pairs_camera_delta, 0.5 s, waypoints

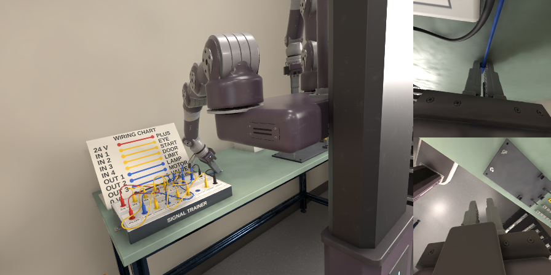R 409 -215 1020, 12 97 22, 17 -24 96, 18. L 51 162 1106, 56 71 43, -50 -13 86, 11. Base. Camera 1240, -12 -97 -22

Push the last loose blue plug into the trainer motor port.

R: position x=+0 y=+0 z=+0 | L: position x=-3 y=-22 z=-5 rotation rx=-0.1 ry=-0.3 rz=+0.0 grip=-11 | base forward=+0 left=+0 turn_left=+0.0
